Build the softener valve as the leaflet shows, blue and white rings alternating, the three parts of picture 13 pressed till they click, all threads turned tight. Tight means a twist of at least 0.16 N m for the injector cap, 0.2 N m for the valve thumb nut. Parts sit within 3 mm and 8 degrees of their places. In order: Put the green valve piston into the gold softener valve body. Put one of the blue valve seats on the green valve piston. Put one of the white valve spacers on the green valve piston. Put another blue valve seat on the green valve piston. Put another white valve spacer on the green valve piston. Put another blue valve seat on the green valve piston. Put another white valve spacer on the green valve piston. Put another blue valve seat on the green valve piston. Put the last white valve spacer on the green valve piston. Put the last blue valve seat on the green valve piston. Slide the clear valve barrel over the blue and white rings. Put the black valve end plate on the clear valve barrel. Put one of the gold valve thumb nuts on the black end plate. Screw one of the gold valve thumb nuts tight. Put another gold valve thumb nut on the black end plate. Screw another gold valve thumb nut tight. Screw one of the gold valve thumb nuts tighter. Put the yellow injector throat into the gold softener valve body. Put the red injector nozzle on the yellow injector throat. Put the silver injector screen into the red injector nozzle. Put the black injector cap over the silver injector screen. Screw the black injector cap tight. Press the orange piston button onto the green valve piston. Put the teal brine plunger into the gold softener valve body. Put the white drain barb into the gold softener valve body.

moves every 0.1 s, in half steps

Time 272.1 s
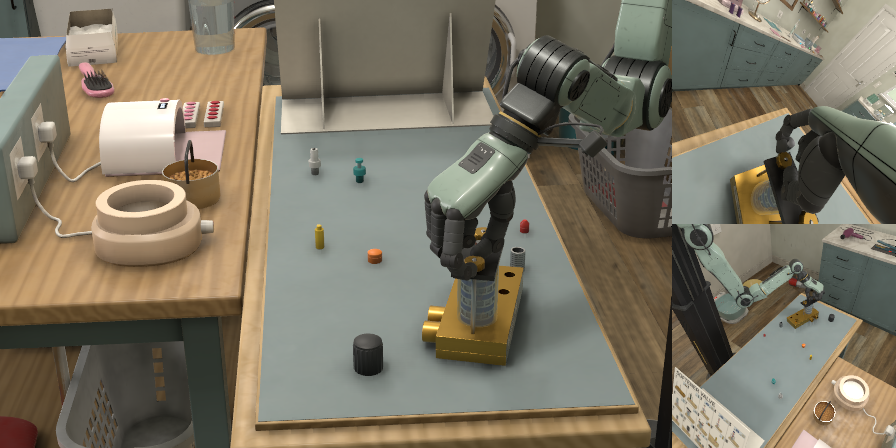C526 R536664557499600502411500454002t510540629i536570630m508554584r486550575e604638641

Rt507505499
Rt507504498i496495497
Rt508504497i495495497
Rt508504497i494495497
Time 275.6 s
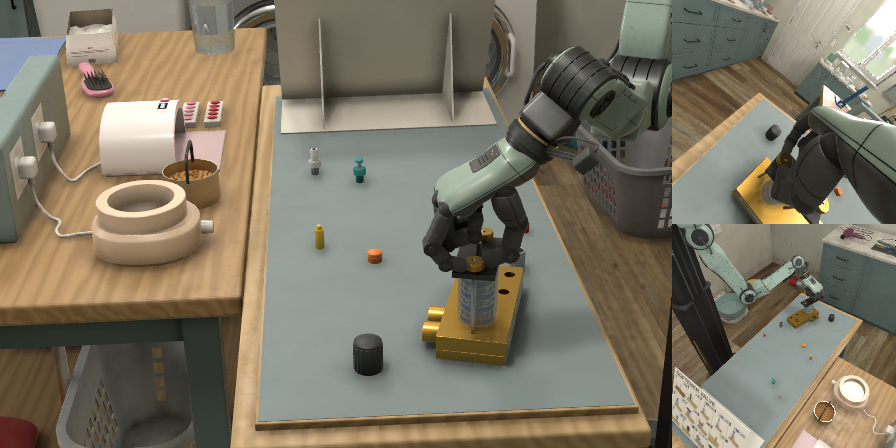C526 R536664557499600500400499496008t521536629i526573630m508553578r486550570e604636635

hold
R499498498500518498500m500501499r500502499
R499498498500534500500
R499498498500538500500
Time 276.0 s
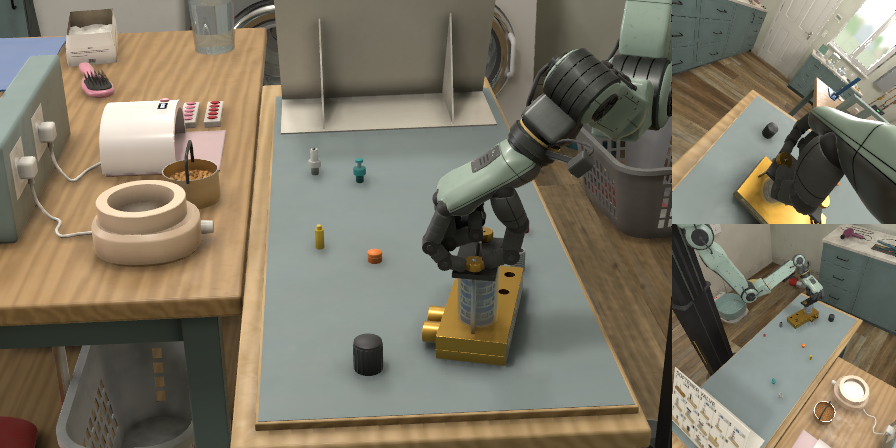C526 R536664557500600500400500508008t521536629i526573630m508554576r486552567e603635632

R499498498500534500500
R499498498502522500500
hold
hold
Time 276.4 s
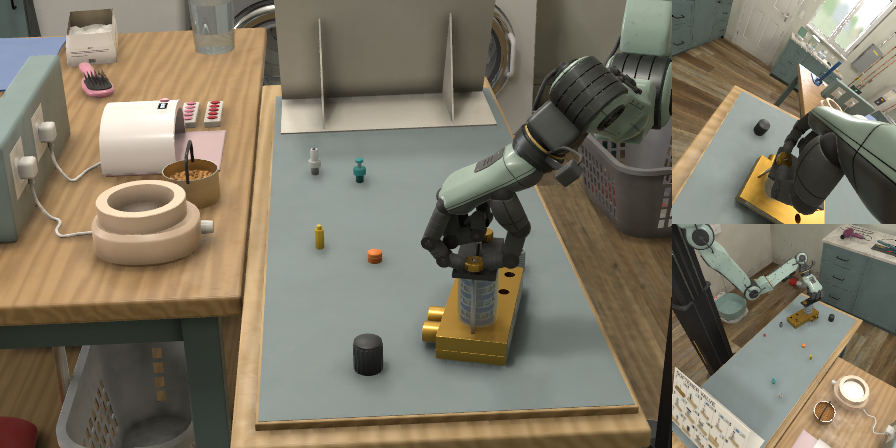C526 R536664557499600500403499525008t521536629i526573630m508554576r486552567e602633628

R499498498500516498500t505518491
R499498498500532500500
R499498498500530500500
R499498498500522500500
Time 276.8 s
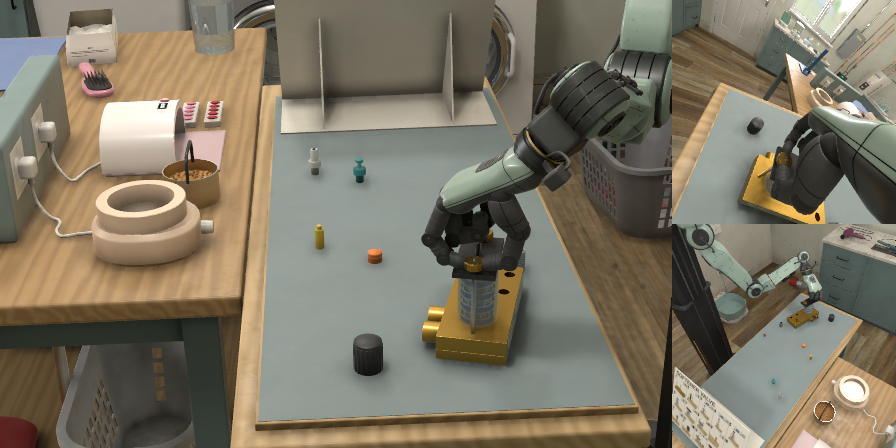C526 R536664557499600500409499541008t521536629i526573630m508554576r486552567e601630624

R499498498500512500500
R499498498500504498500
hold
Rt506518492
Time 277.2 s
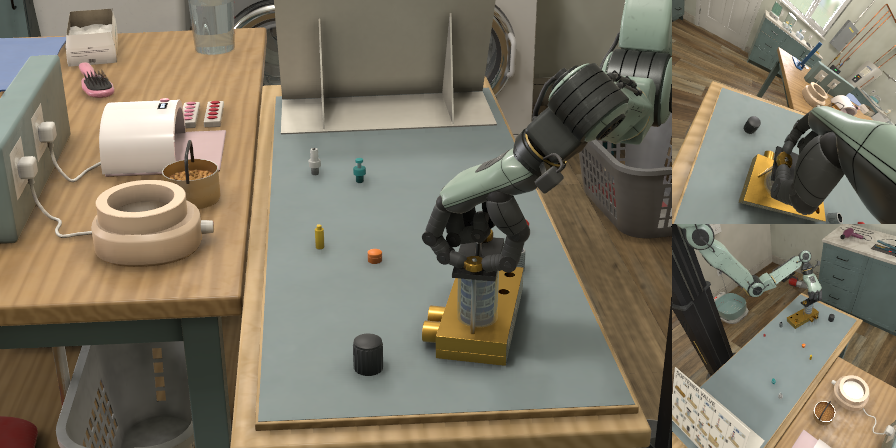C526 R537664557500600500411500546008t521536629i526573630m508554576r486552567e600629622

R500500500
hold
hold
hold
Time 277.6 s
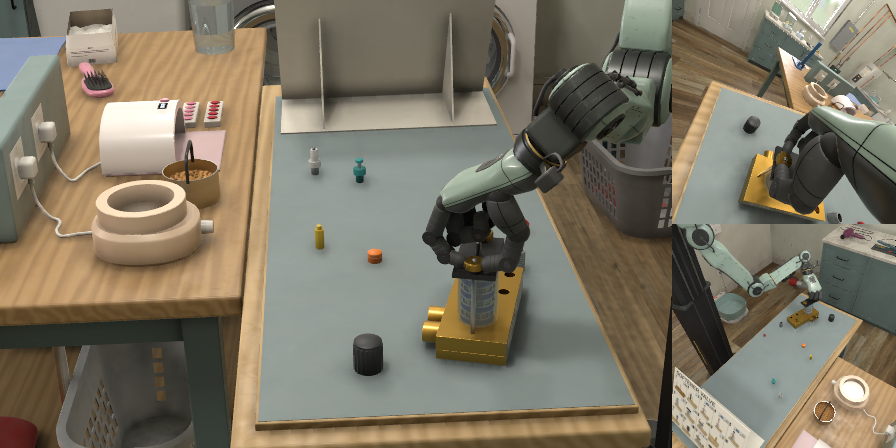C526 R537664557500600500411500546008t523536629i526573630m508554576r486552567e600629622

Rt504516493i501485492
Rt501507497i500494497
Rt499500500i501500500
Rt500499500i501500500
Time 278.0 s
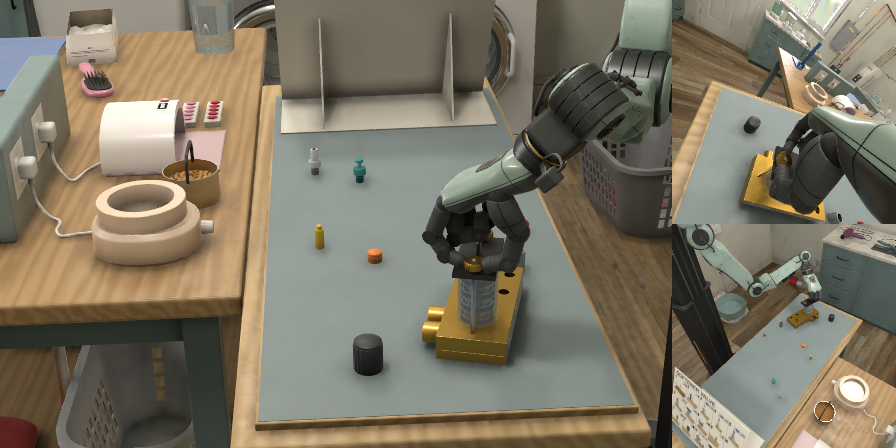C526 R537664557500600500411500546010t523536629i525574631m508554576r486552567e600629622

Ri501500500
Rt500499499
Rt500497500i500501500
Rt500494500i499506499m500499503r500499502
Ri497507499m500499507r500497507
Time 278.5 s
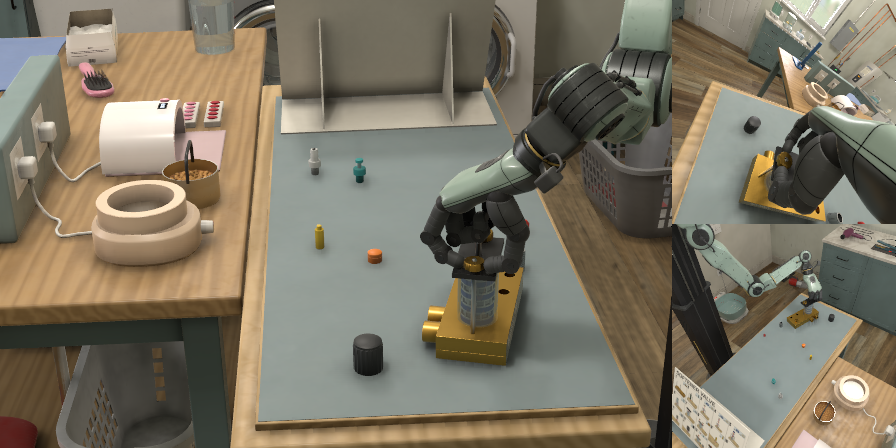C526 R537664557500600500411500546015t523531629i526577631m508554577r486552568e600629622

R500500500t500499500m500500507r500497508
Rt500502500i499501500m500500507r500498508
Ri500499500m500499506
Ri500499500m500499505r500500503
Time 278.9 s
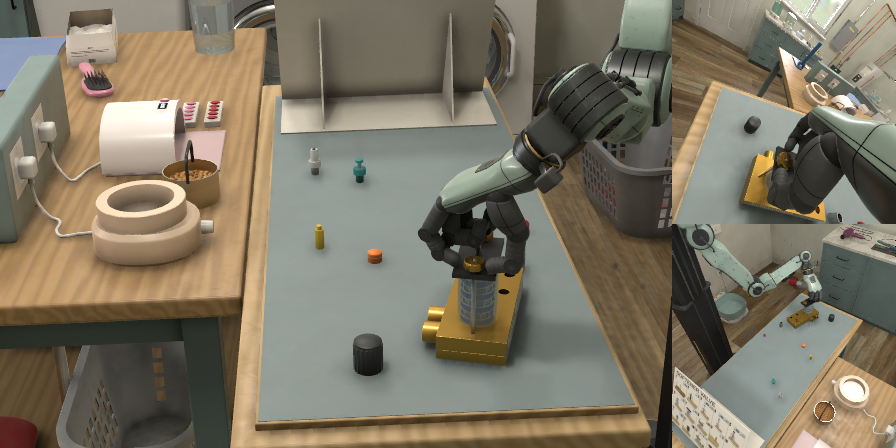C526 R537664557500600500411500546018t522531629i524582630m508553586r487548578e600629622

Rr500500502
hold
Rm500500501
R498500500500488500500
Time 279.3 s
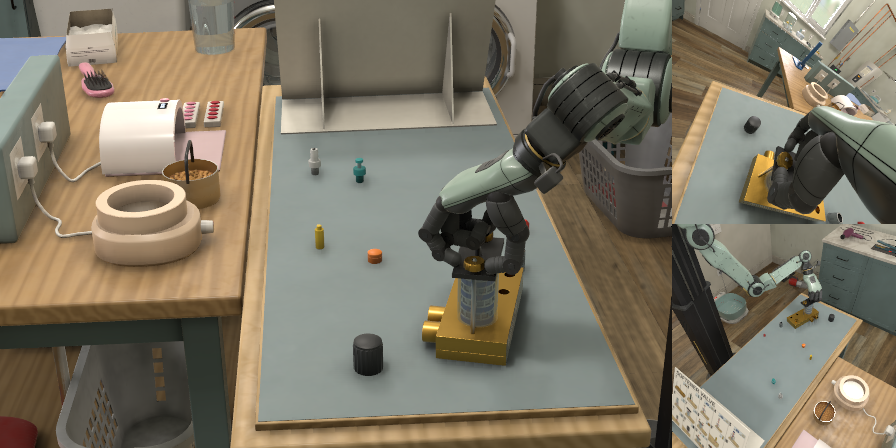C526 R537664557500600501411500546016t523531629i523581630m508552589r487548580e600629622

R499498498500472500500
R498498500500464500500
R498498500498464501500
R498500500498464501500
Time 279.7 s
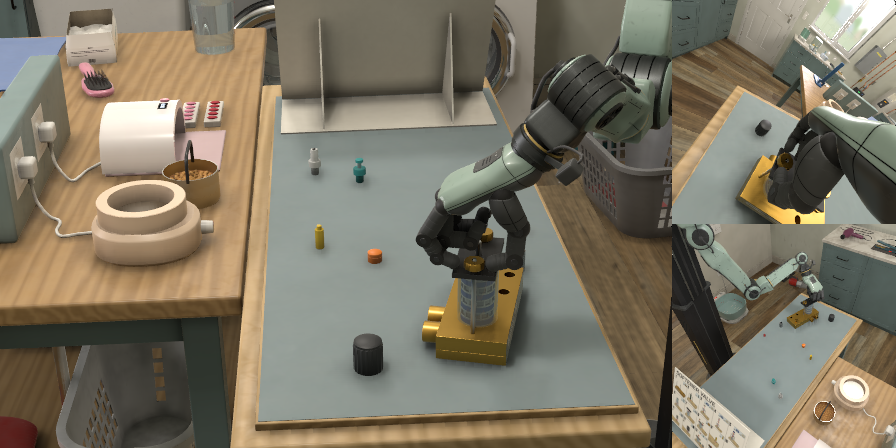C526 R536663556500600500402500519016t523531629i523581630m508552590r487548580e602633628

R498500500500464500500
R498500500500464500500
R498500500498464500500
R500498500498464500500
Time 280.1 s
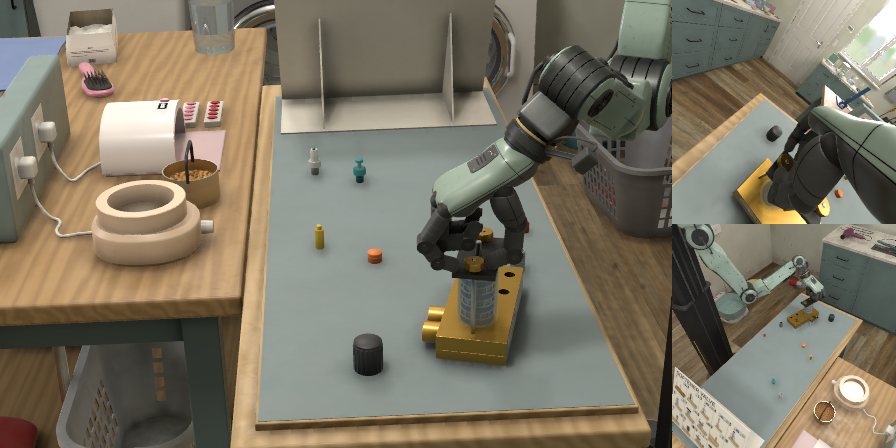C526 R536663556500600500400500491017t523531629i523581630m508552590r487548580e603635634

R500498502500464500500
R498500500500464500500
R498500500498464500500
R498500500498464500500
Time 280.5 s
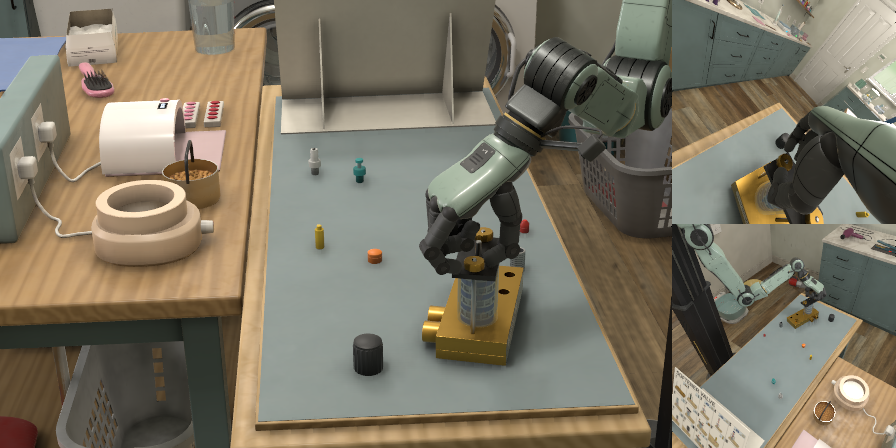C526 R535663556500600500407500463017t523531629i523581630m508552590r487548580e604637639

R498498500498466500500
R500500502498466500500
R498500501498466500500t499501499
R498500500500476500500
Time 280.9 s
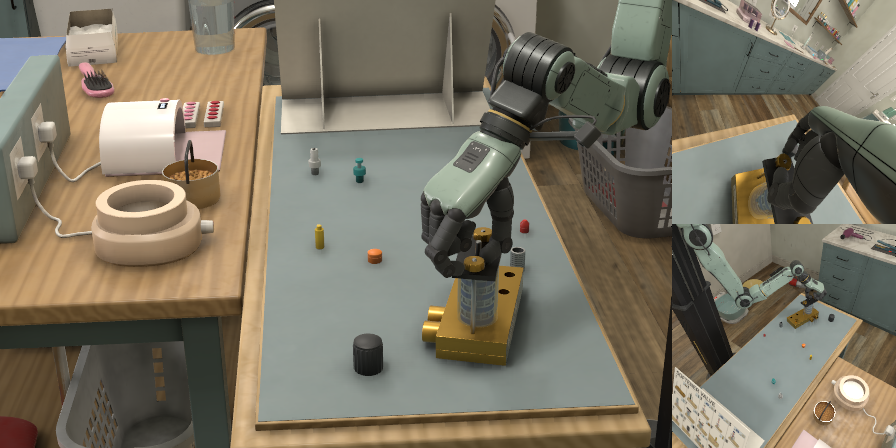C526 R535663556500600500420500441017t522531629i523581630m508552590r487548580e603638643

Rt500501500
hold
hold
R500500500500504500500i500498500
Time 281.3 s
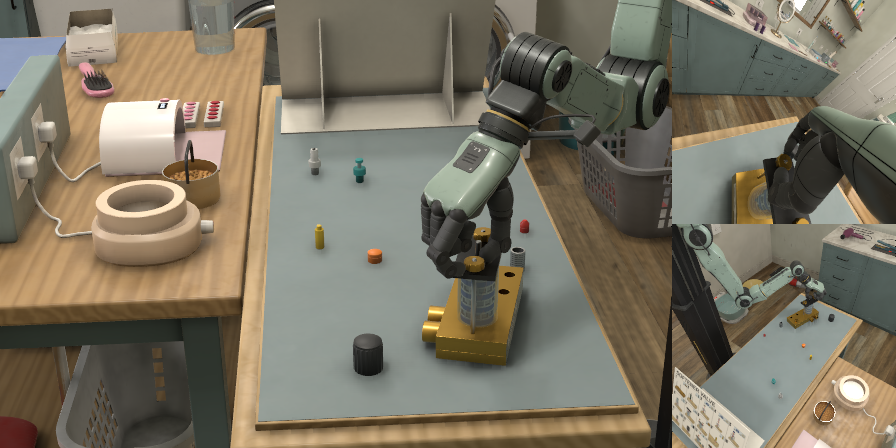C526 R535663556500600500420500439016t522531629i523581630m508552590r487548580e603638643

R500500500500508500500i500495501
R500500500500508500500
R500500500500506500500i500495500
R500500500500504500500i501494500
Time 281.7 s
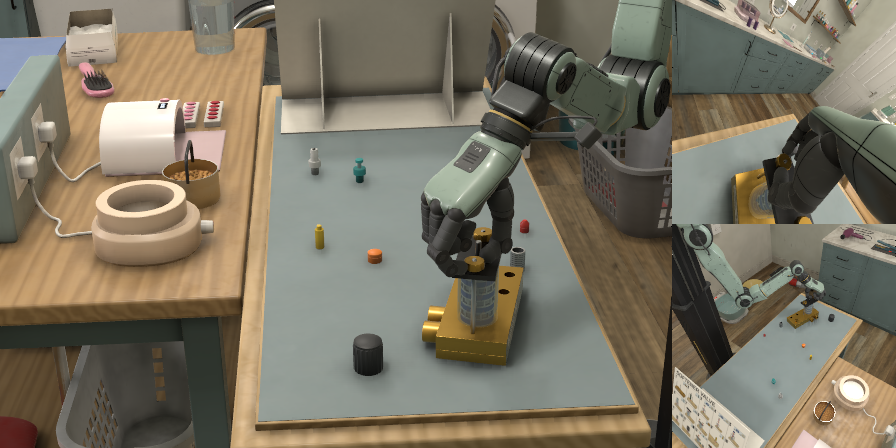C526 R535663556500600500417500444013t522531629i524575631m508552590r487548580e603638643

R500500500500504500500i501494500
R500500500500510500500i501495500
R500500500500518500500t500505499i500497498m500500499
R502500500500528500500t501512496i502491494m500500497r500500497
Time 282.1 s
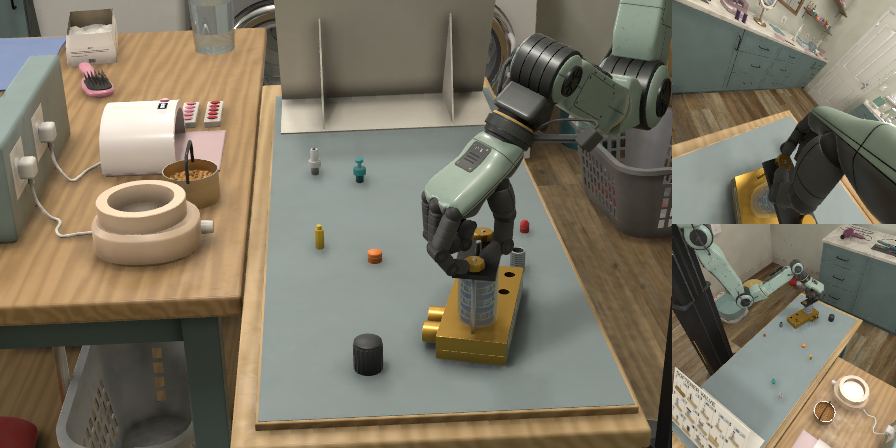C526 R535663556500600500412500453010t522533629i524572631m508552589r487548579e603638642

R502500500500536500500t502518493i503485491m500500496r500500496
R500500500500538500500t502518492i503483490m500500496
R500500498500534500500t503519491i503481489m500500496r500500497
R500500498502522500500m500500496r500500497
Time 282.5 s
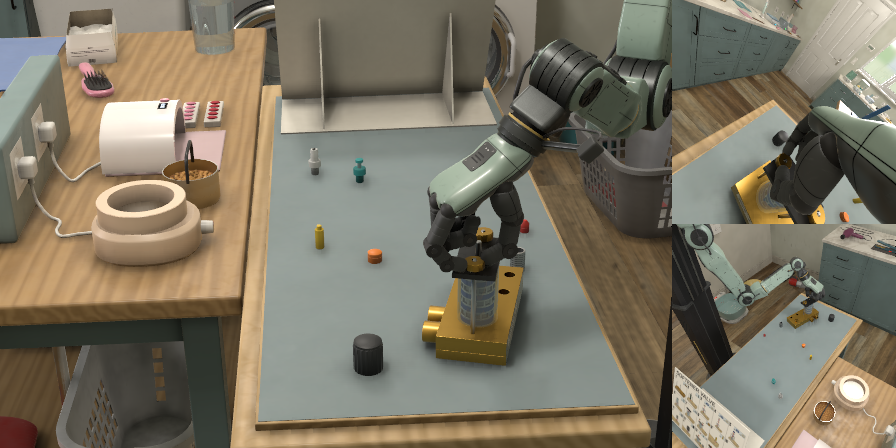C526 R536663557500600499403500475009t521535629i524573631m508552584r487548575e604637638

R499500498t503518492m500500496r500500497
Rm500500496r500501497
Rm500500496r500501497
R499500494500502500500
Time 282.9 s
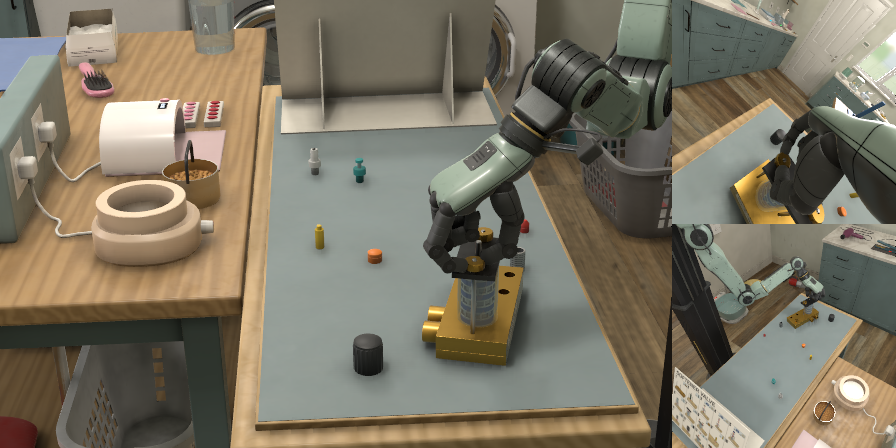C526 R536663557500600500402500479008t522535629i528573631m508552578r487549571e604637638

R500500492500516500500m500501497r500501497
R500500492500530498500
R500500492500536498500t505518491m500501498r500501498
R500500492500534500500
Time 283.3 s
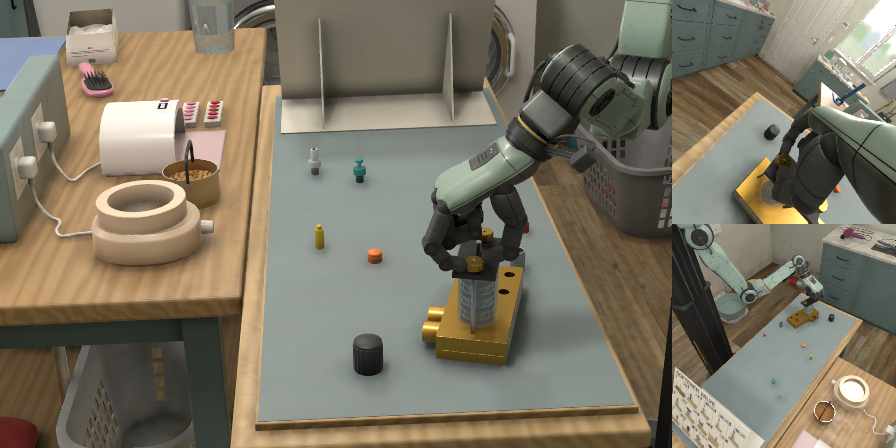C526 R536663557500600500400500502009t519535629i528573632m508554576r486550568e603635633

R498500491500520500500i500480488r500502499
R498500491500508500500
hold
Rt506518491i504481489
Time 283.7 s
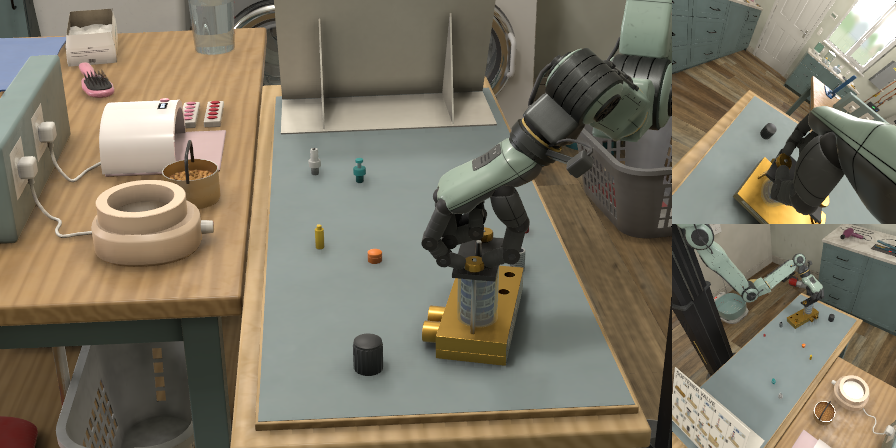C526 R536663557499600500400499508009t521535629i524573632m508554575r486552567e603634631

R497500495500502498500
R499500496500516498500
R499502496500530498500
R499502496500536500500
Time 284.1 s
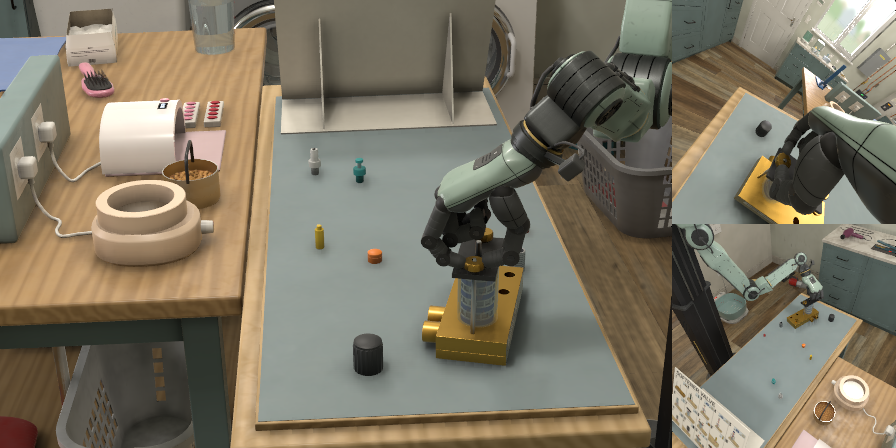C526 R536663557500600500403500523009t522535629i525573632m508554575r486552567e602633629

R499502496500536500500
R499502496500522498500
hold
hold
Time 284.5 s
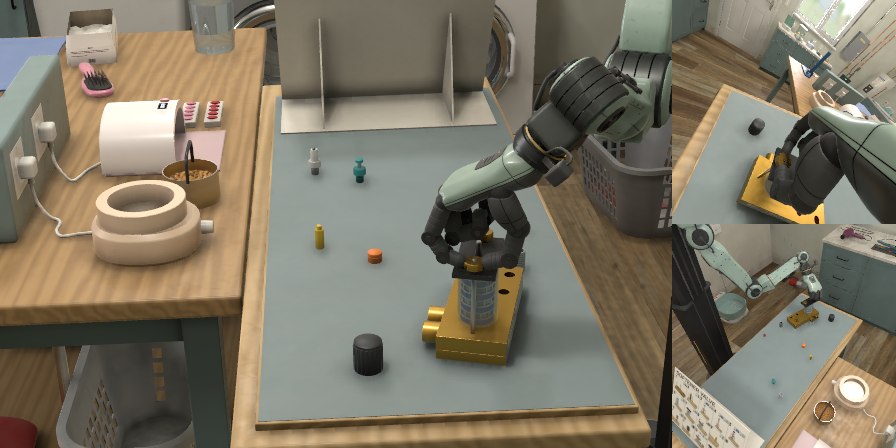C526 R536663557499600500407500536009t522535629i526573632m508554575r486552567e601631625

hold
R497502495500512498500
R498502493500522500500
R498500493500516500500
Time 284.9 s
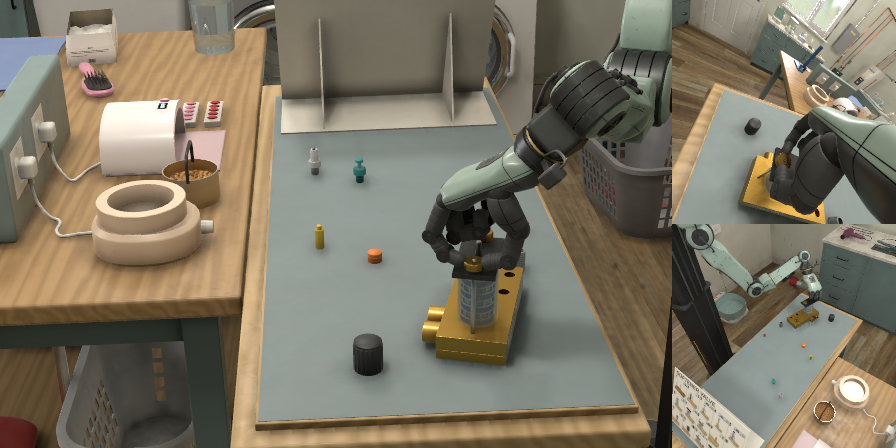C526 R536663557499600500411499545009t522536629i526573632m508554575r486552567e601630623

R498500493500506498500
hold
hold
hold
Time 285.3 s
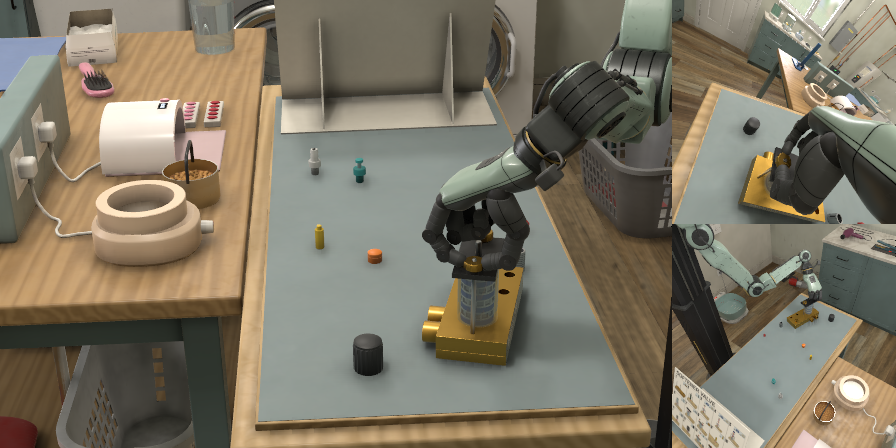C526 R536663557499600500411499546009t522536629i526573632m508554575r486552567e600629622

hold
hold
R499502498500500500500
Rt506518492i502480488
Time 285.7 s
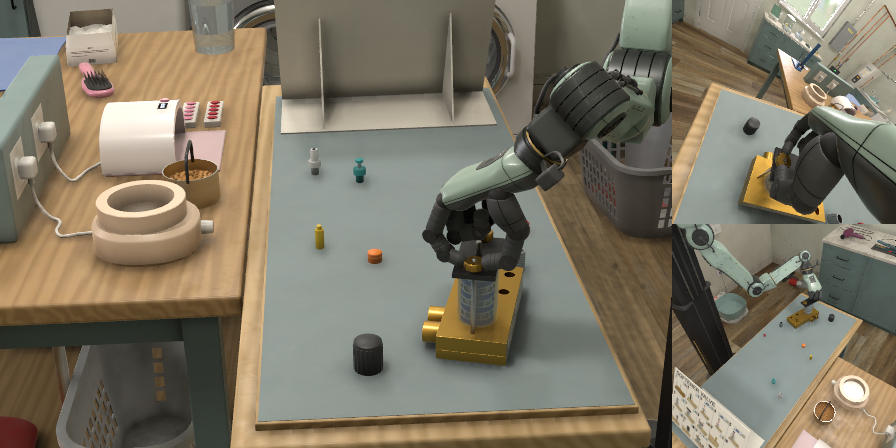C526 R536663557499600500411499546009t522535629i526573632m508554575r486552567e600629622

hold
hold
Ri500480487
hold
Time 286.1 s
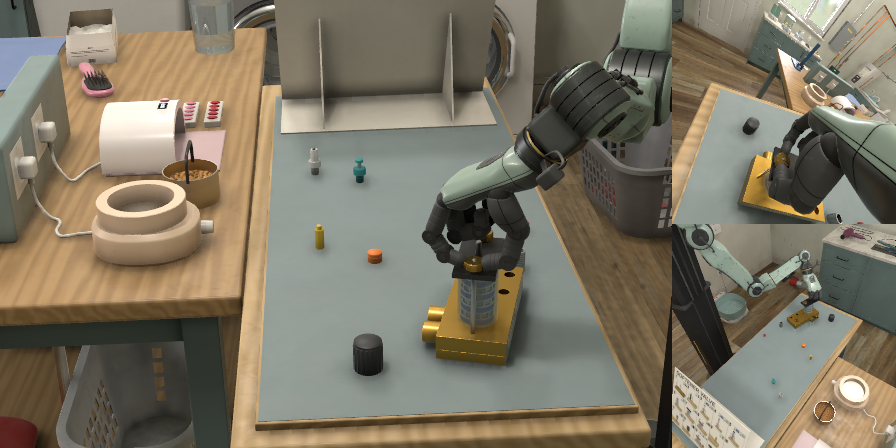C526 R536663557499600500411499546009t523535629i526573632m508554575r486552567e600629622

Rt503514495i500483490
Rt502505498i502494497
Rt501500500i503500500
Rt500499500
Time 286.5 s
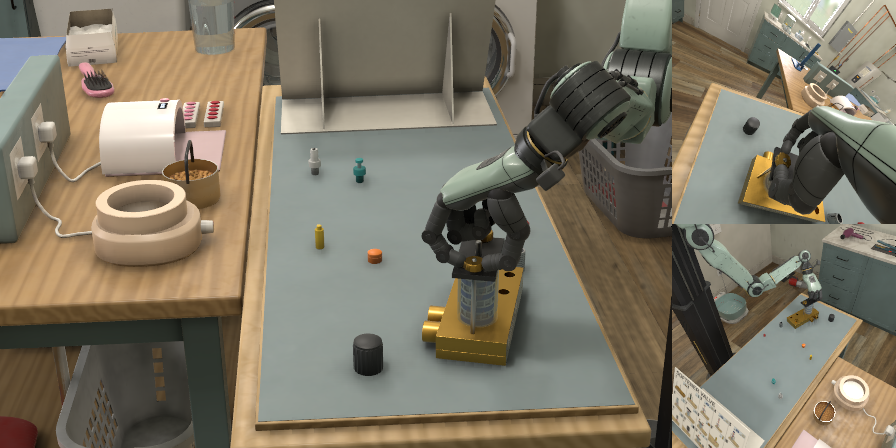C526 R537663557499600500411499546010t523535630i528574632m508554575r486552567e600629622

Ri501500500
Rt500498500i500501500
Rt501496499i500503499
Rt500493499i499508499m500499504r500498503
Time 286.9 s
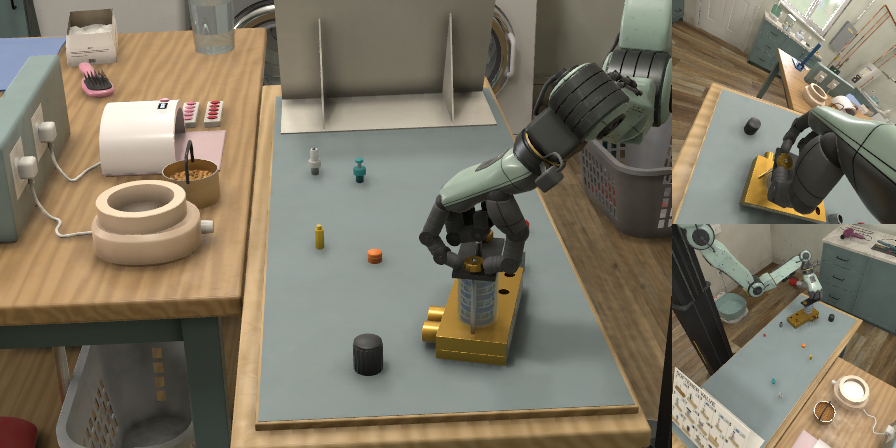C526 R536663557499600500411499546013t523532629i528576632m508554575r486552567e600629622

Rt499495500i497507499m500499507r500497507
Rt499500500i497504499m500501508r500497508
Rt499503500i497500499m500500507r500498507
Rt500504500i498499500m500500506r500499505
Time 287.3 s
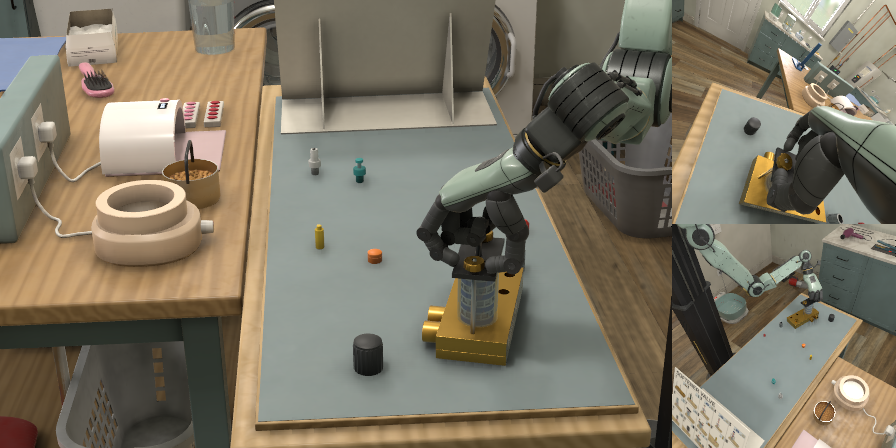C526 R536663557499600500411499546019t522530629i524582631m508553585r487548577e600629622

Ri498499500m500499505r500500504
hold
hold
R498500500498484500500
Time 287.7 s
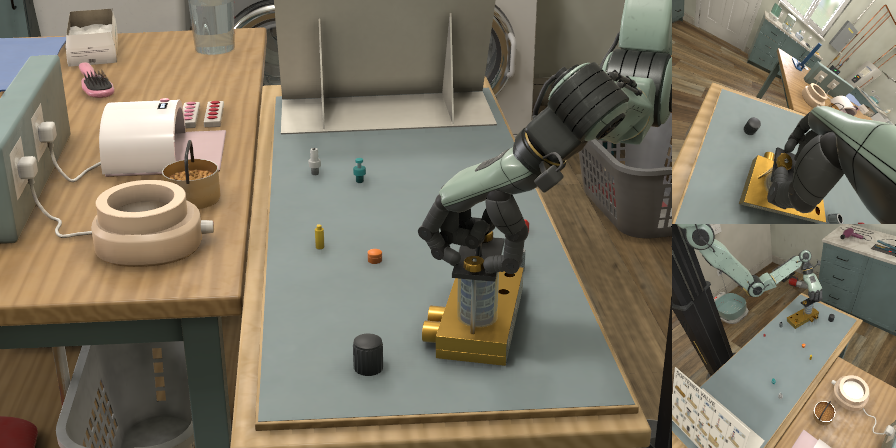C526 R536663557499600500410499544016t523531629i523581631m508552589r487548580e600629622

R499500498498468500500
R498500500500462500500
R498498500500462500500
R500500500500462500500
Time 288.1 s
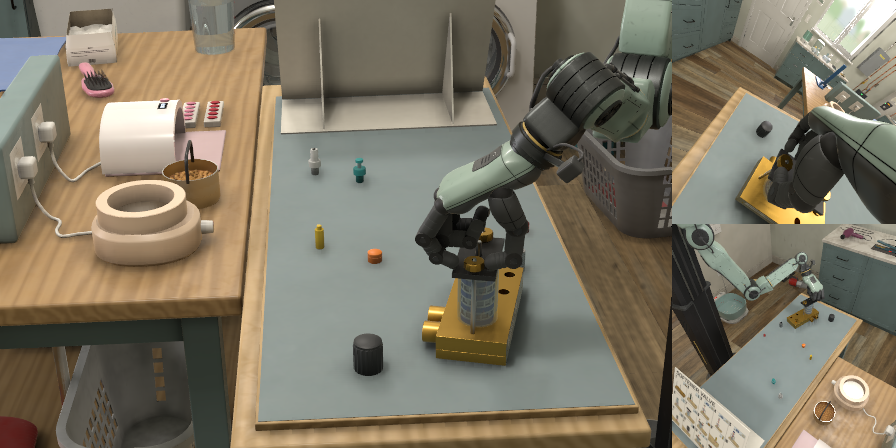C526 R536663556500600500401500517016t523532629i523581631m508552589r487548580e602633628

R500500500500462500500
R498500500500464500500
R498500501498464500500
R500500500498462500500
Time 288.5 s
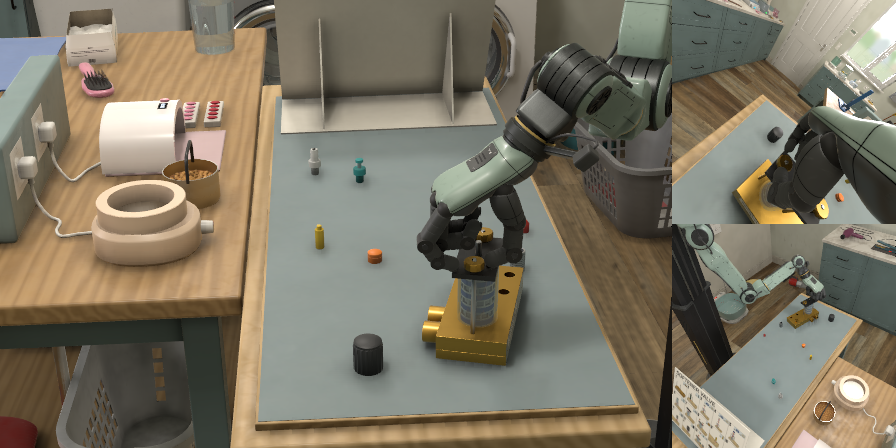C526 R536663556500600500401500487016t523531629i523581631m508552589r487548580e603636634

R500500500500462500500
R498500501500464500500
R500502502498464500500
R500500500498462500500
